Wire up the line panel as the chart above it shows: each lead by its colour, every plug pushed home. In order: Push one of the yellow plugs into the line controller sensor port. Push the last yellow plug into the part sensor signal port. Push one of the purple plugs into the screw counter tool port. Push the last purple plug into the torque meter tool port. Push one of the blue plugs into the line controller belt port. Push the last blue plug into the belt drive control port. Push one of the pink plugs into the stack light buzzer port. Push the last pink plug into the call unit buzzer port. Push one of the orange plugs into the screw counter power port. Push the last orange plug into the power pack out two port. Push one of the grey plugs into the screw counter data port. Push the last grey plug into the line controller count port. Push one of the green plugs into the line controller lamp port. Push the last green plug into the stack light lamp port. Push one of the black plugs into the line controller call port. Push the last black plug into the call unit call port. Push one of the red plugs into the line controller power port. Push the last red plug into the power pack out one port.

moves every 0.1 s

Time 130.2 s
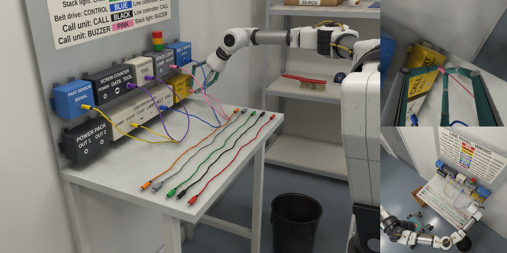C524 R503623633447576536563565457020t500475700i508509698m494511698e618561558

R491494500507500511500
R489494501i489491496m509491497
R488494502
R489495501502499502500
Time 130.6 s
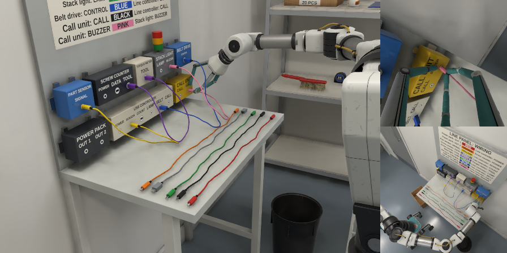C524 R502622634441570540558572461023t500475700i509511698m494513699e621562558

Ri489491496m509490496
Rm509490496
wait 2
R496499498t500505500i504495501m494492501
R501502496
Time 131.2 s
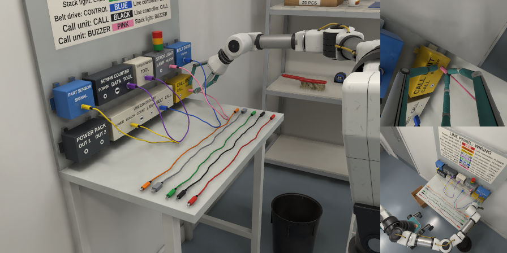C524 R502622634440569540558572462023t500477700i509513699m494515699e621562558

R504504495t500505500i504495501
R508505494t500501500i499497500m500498500
R510501494t500505498i492496497m507496497
R508498494t500503500i499501500m498501500
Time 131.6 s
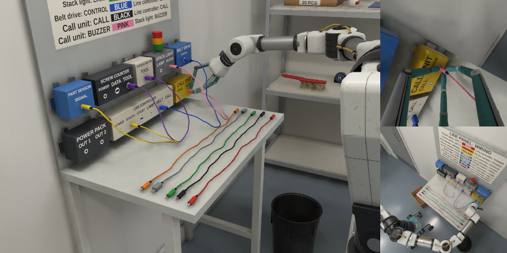C524 R503624633439568541557573462014t500483699i511506699m491505699e624563558

R506492494
R507486494e506494500
R513480490
R520478485
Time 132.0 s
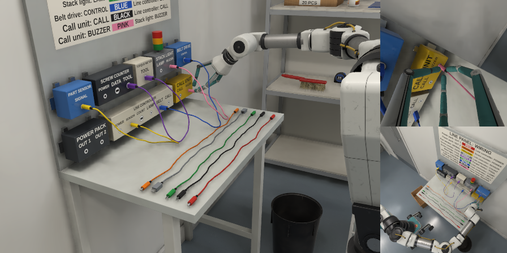C524 R506621631439568541557573462017t500485700i513508700m487507699e628561558

R530480479
R540484473
R547487468500501500500
R553490464500502501500
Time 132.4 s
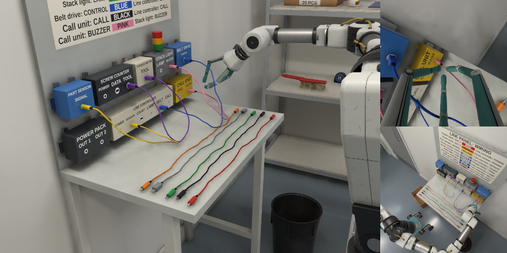C524 R516616626439568541557573462018t500485700i513508700m487508699e642558555

R555491462500504501500
R555490461501506502500
R551486462501510502500
R544480465501515502500
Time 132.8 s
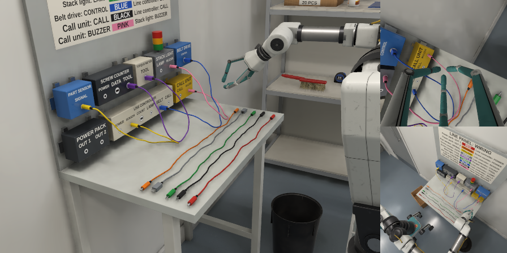C524 R537612613441566546552575459018t500485700i513508700m487508699e663558547

R531475472501519501500
R518472480500522500500
R507470487500524499500
R501469491500524499500
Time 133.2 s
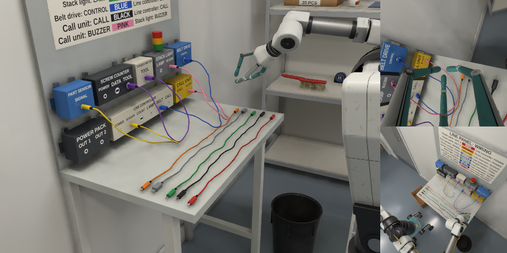C524 R546604607453565559540576449018t500485700i513508700m487508699e668557544

R497469492499525499500
R495472491499525499500
R491479488499525499500e457489522
R489488486500524499500e454487520
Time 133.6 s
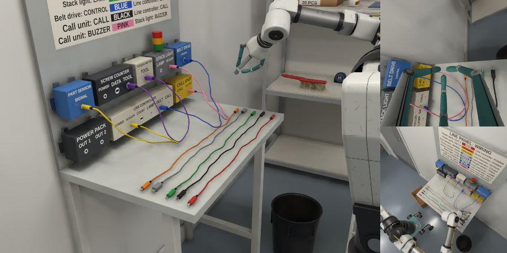C524 R546595605471566569525575438018t500485700i513508700m487508699e656555550

R489499486500524499500
R491510488500524499500
R493520491499525499500
R493525494499525500500
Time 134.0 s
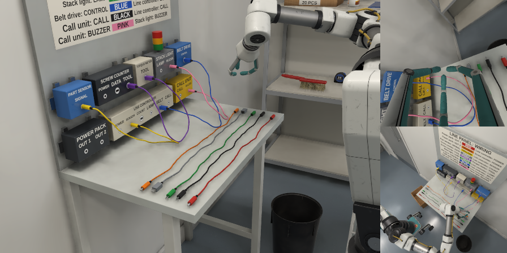C524 R545598602492567574508574433018t500485700i513508700m487508699e639552556

R494527496499524500500
R495528496500524500500
R495531497500524500500e454507506
R495534498501524500500
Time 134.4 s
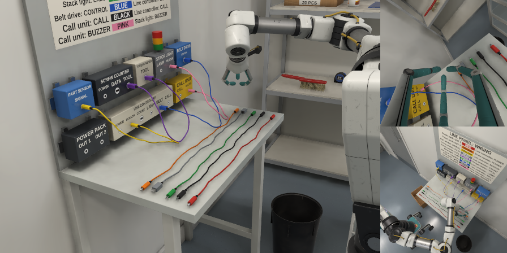C524 R544608601512568573488574433018t500485700i513508700m487508699e624554558

R493540499501522499500
R492544499502520499500e456514501
R492545499503515498500e460512499
R493541498503510498500e467512498
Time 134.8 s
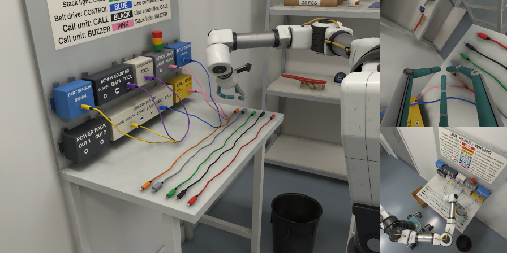C524 R543622601530566569474575439018t500485700i513508700m487508699e609558558

R494533497503506499500e478512498
R497525495
R498516496
hold
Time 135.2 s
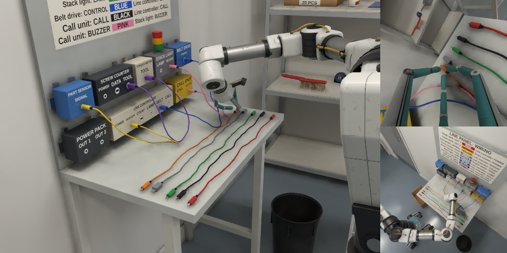C524 R541632600535564569471577443018t500485700i513508700m487508699e602561557

hold
hold
hold
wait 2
R502499503
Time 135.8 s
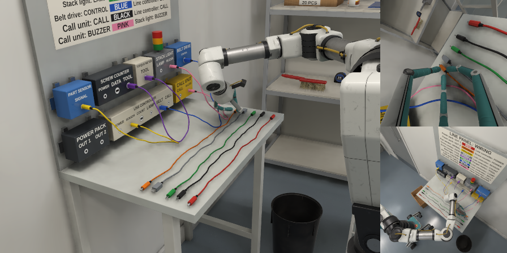C524 R541633600534564569471577443018t500485700i513508700m487508699e602561557

R503500508
R503505510
R502510508500499500500
R502512504
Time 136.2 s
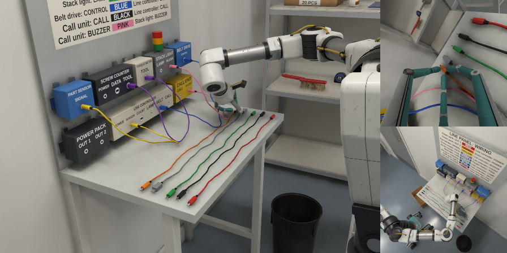C524 R542635603534564569472577443018t500485700i513508700m487508699e603562557

R501511501
hold
R500503498
hold
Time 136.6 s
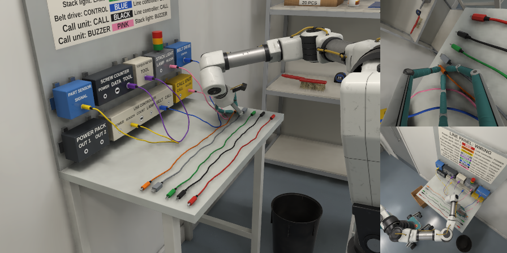C524 R542637603534564569472577443016t500485700i513506699m487506699e603563557

Rm499502501
Ri501503500
Ri501504500m499503501
Rt500491500i482492493m518492493
Ri481492493
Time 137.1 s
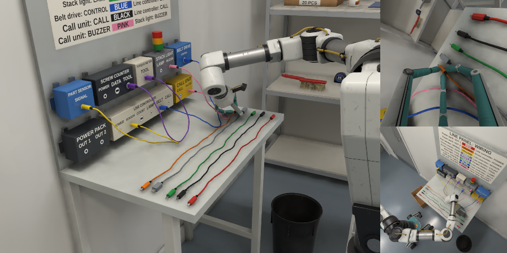C524 R542638603534564569472577442012t500482700i509504697m492504698e603564557

Rm514493494
Ri488499496m513498496
Rm513500496
hold
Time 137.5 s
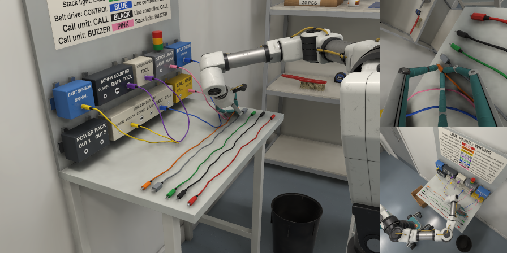C524 R542638603534564569472577442013t500476700i507501697m493501697e603564557

Rm513499495
hold
hold
hold
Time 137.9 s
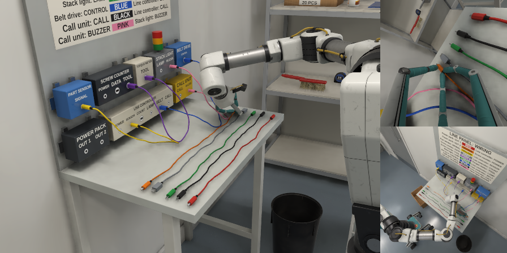C524 R542638603534564569472577442013t500476700i507501697m493501697e603564557

R500492499
R500484498
R500475495500499500500
R500468490500496500500
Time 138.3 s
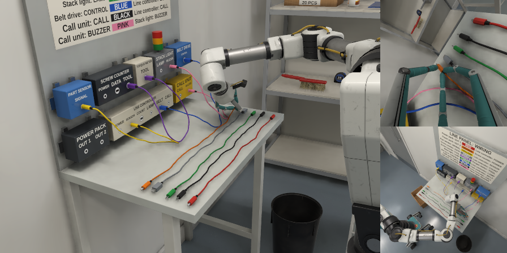C524 R542633602533564569472577442013t500476700i507501697m493501697e604562557

R500460483500493500500
R499455475500490500500
R494452465500486500500e514474500
R489454456500483500500e510468499
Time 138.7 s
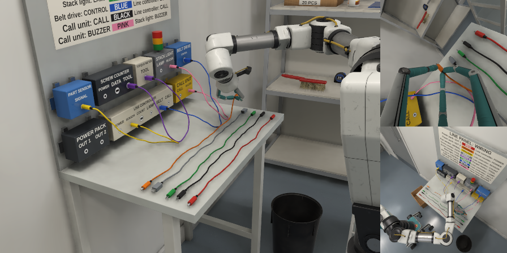C524 R540619594524565573480576439013t500476700i507501697m493501697e609556558

R483457449500481500500e503470498
R480462445500480500500e499469497
R477467444500480499500e494472497
R474471442500480499500e487467495
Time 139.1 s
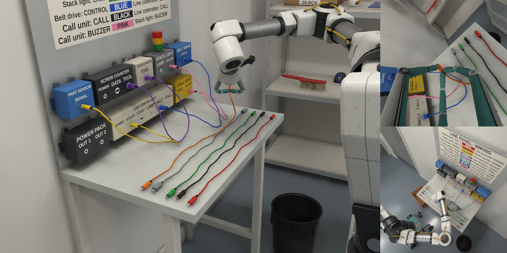C524 R534608579508564576493577436013t500476700i507501697m493501697e609545557

R472476441500480499500e481473494
R471480441500480500500e480477494
R470483441500480500500e478484495
R469484441500479500500
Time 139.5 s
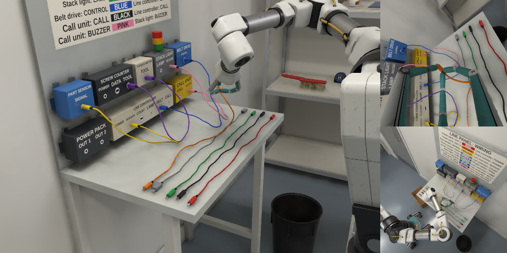C524 R524601559490564576508577437013t500476700i507501697m493501697e602536554

R468486441499479500500e474476489
R468486441499479500500e473474487
R468487441500479500500e471477486
R467489442500479500500e472486488
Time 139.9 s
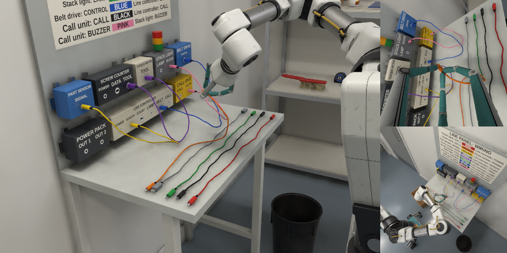C524 R511596536470564571525577441013t500476700i507501697m493501697e591528550

R466490444500479500500e472490488
R466488444499479500500e474492488
R465487444499479500500e474490486
R463487445500479500500
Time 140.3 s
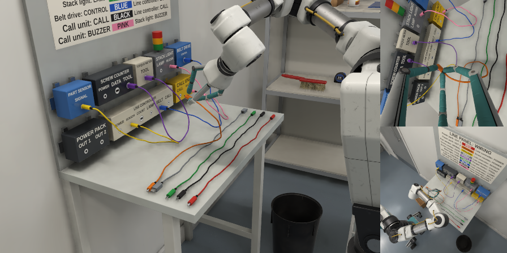C524 R501593519456564563537577447013t500476700i507501697m493501697e581524545

R459486449500479500500
R455486456500479500500
R448488475500481500500
R442491495500483501500
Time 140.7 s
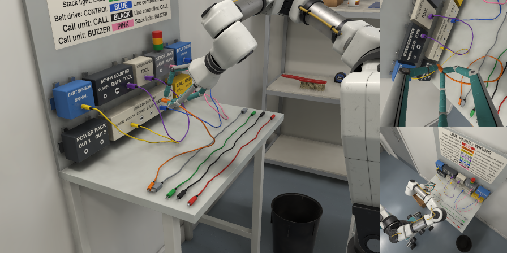C524 R483588503442565550550576459013t500476700i507501697m493501697e573523540

R440495514499486501500
R441499526499488501500
R444500532500491501500
R448501533500493501500
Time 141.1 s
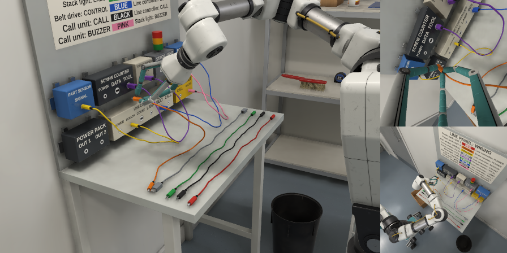C524 R462588510436565541555576465013t500476700i507501697m493501697e572528541

R455501530500494501500
R461502526
R469501521
R476501515501499501500
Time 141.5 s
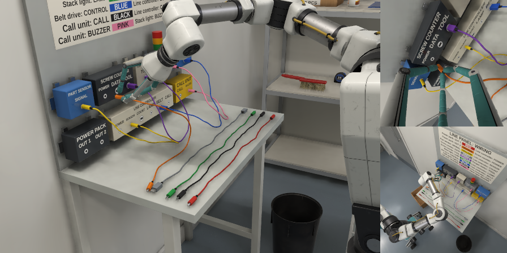C524 R449589518434565538556576467013t500476700i507501697m493501697e569533541

R485500508
hold
hold
hold
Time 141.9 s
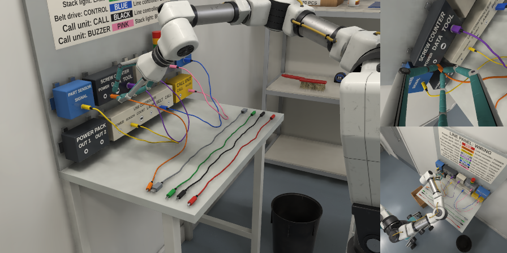C524 R446589520434564539556577468013t500476700i507501697m493501697e568534541

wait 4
R500500499
hold
hold
hold
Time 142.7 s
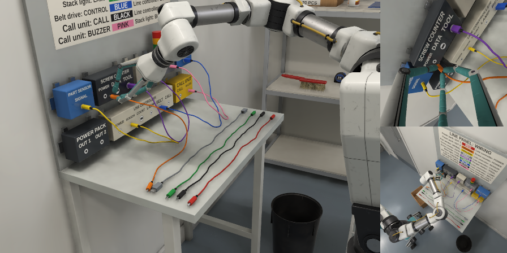C524 R446590520434564539556577468013t500476700i507501697m493501697e568534541

hold
R498500500
R494501502500501500500e496501498
R492501503e495499497
R492500503e496501498
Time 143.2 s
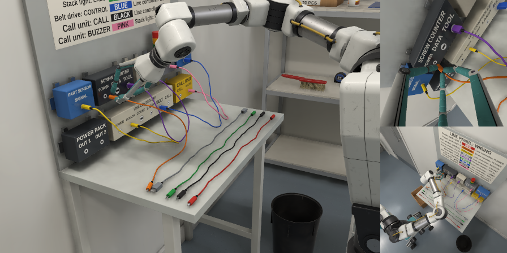C524 R444590521434564539555576467013t500476700i507501697m493501697e567534540

R493499503
R494499503
R494498502
R494498502
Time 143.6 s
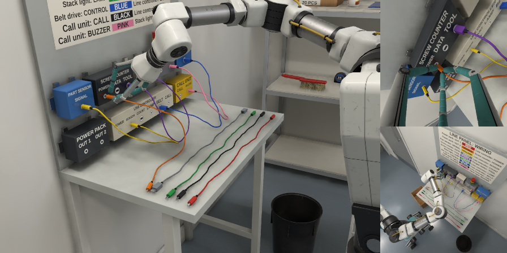C524 R442590522434565539555576467014t500476700i507502697m493502697e566534540

R495497502
hold
hold
hold
R497498502
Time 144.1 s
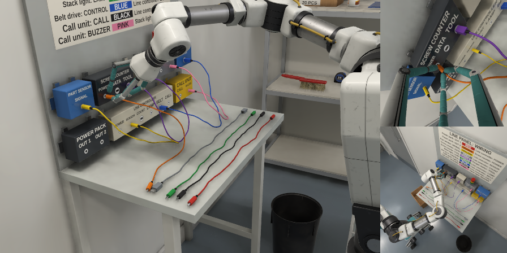C524 R441590522434565539556576467014t500476700i508503697m493503697e565534539

R495497503
R493496505
R492495506
R491495507
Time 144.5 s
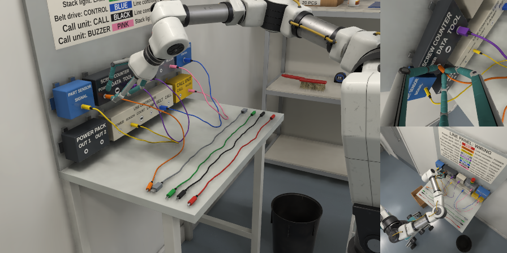C524 R440589523434565539556576467016t500476700i508506697m493506697e565534539

R491496507i488493495m512493495
R490497508
R490497507m512491495
hold
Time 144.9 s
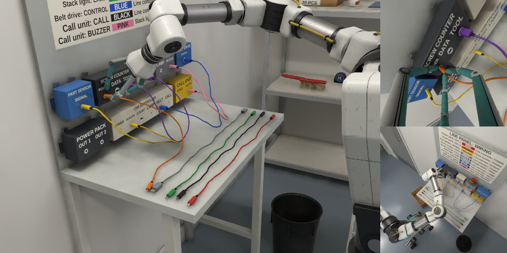C524 R439588524435565538556576467019t500476700i508509697m493509697e564535539

R492497506i488492496m513491495
hold
hold
hold
R497501502t500503500i507498503m493498503
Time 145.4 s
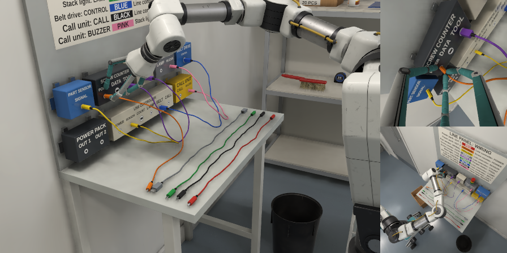C524 R439588524435565538556576467020t500476700i508510697m493511697e564535538

R500504500t500505500
R502506498t500505500
R507506493t500505500
R509500491t500502499i496498498m504497498
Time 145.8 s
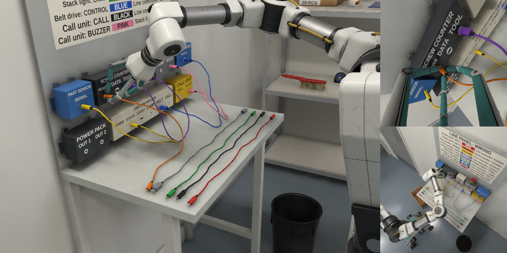C524 R439590524434565539556576467021t500482700i514508700m486509700e564535539

R508498493t500506498i490494497m510494497
R506493495t500502500i501500500m499500500
R507486495i504502501
R513478491i505503501
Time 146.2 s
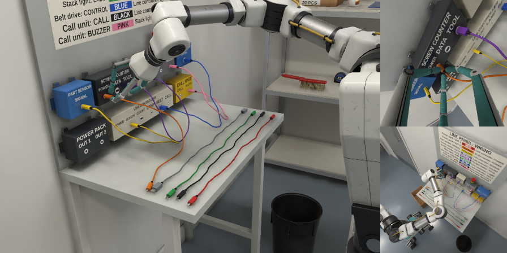C524 R441588522434564539555577467016t500485699i512507699m488507699e566534540

R520475486i501501501e512484502
R531476479500498500500
R539477474500496500500
R547482470500491500500
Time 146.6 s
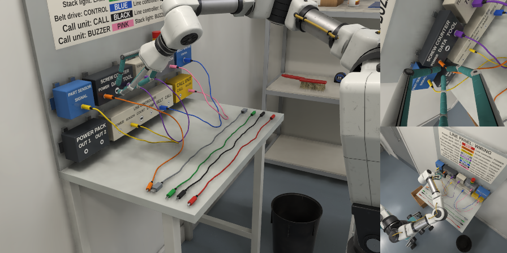C524 R450581517433564538555577468018t500485699i513508700m486508699e571529541

R551487468500486499500
R549494469500481499500e548503520
R543499472500477500500e549509521
R537503475500476500500e549513519
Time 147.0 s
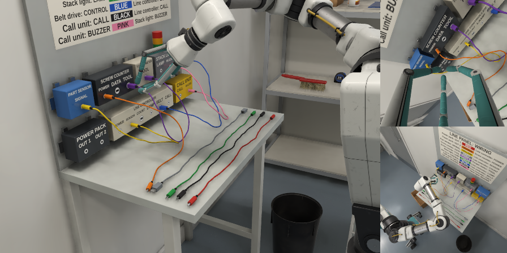C524 R466578507427564525561577480018t500485699i513508700m486508699e586528548

R532506476500475500500
R527508477500475499500
R522509478500475499500
R517510478500475500500
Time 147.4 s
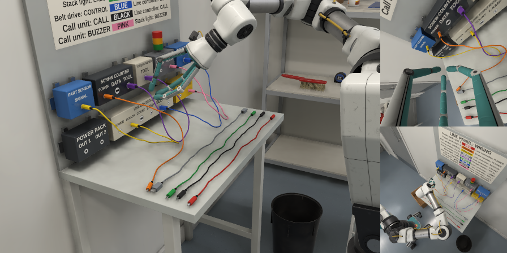C524 R476581499423564503564577498018t500485699i513508700m486508699e599534554

R511511478499475500500
R505513478499475500500
R498515478499475500500
R492517478500475501500
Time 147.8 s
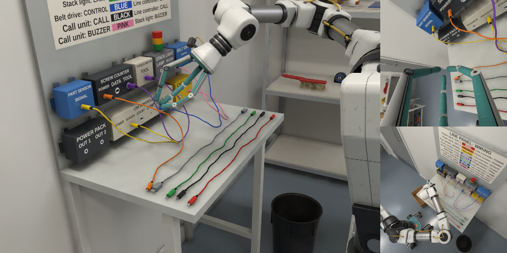C524 R479585490426565481563576516018t500485699i513508700m486508699e604542556

R488519478500475501500
R485522480500475501500
R485524482500475501500
R486527486500475501500e482536499
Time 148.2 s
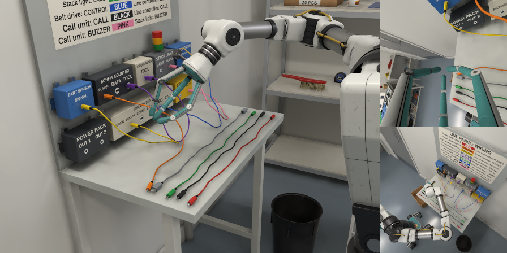C524 R476592483434565461555576533018t500485699i513508700m486508699e599552556

R488529488500475501500
R490532491500476501500
R491534493499476501500
R492536495499475501500
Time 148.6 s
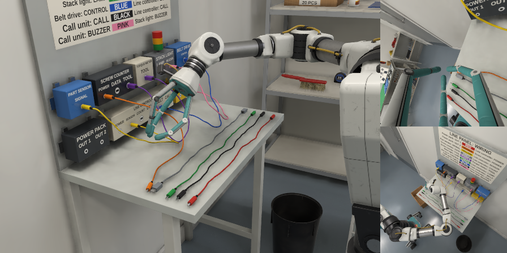C524 R473603478448564444544577547018t500485699i513508700m486508699e592564555

R491540498500475500500
R490545500500477500500
R489549502501479500500
R491548504501484501500
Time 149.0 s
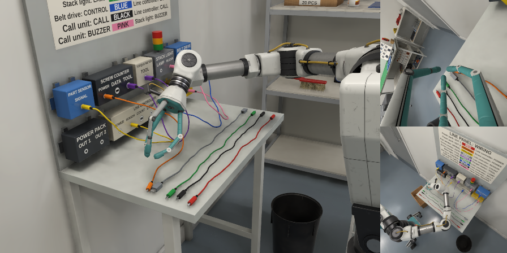C524 R471618478466564431530577557018t500485699i513508700m486508699e582576550

R493543505501489501500
R497535505
R500526504
R501516503500499500500
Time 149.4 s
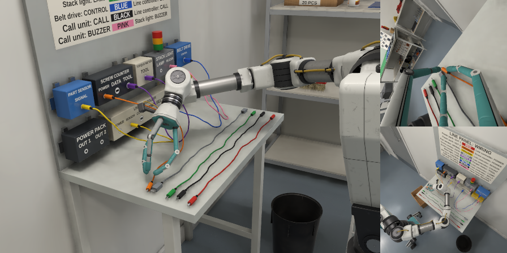C524 R469631479472564429523577560018t500485699i513508700m486508699e578583546

R501507501
hold
hold
hold
Rt500491500
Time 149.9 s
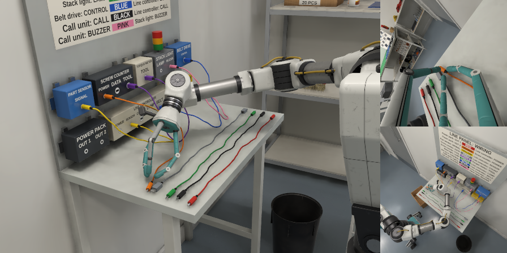C524 R470633480472564428523577560018t500485699i513508700m486508699e578585546

hold
hold
hold
hold
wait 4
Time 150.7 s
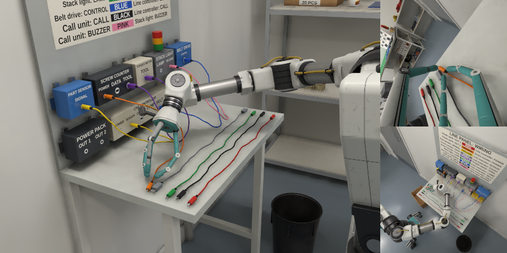C524 R470633480472564428523577560024t500476699i513508700m486508699e578584546

R499498493506500497500
R498498487512500495500e485476499
R498502484514500494500e482474498
R498508486512500495500e485481497
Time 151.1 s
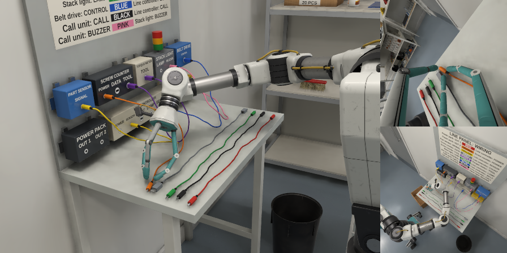C524 R469634477475573436526568568024t500476699i513508700m486508699e574579546

R499513492
R499512496
Rm497503502
R500504498
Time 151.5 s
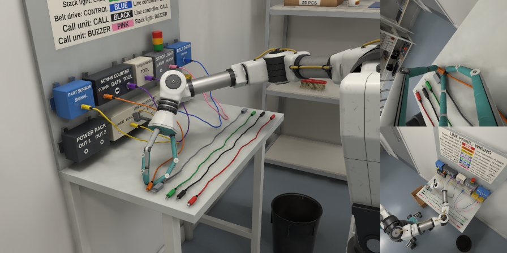C524 R469637476477576439527565571022t500476699i512506699m487506699e572577545

R501503498i501503500m499503502
Ri502505500m498504502
Ri503507501m497506503
Ri503509501m496508503
Ri481493493m518492493
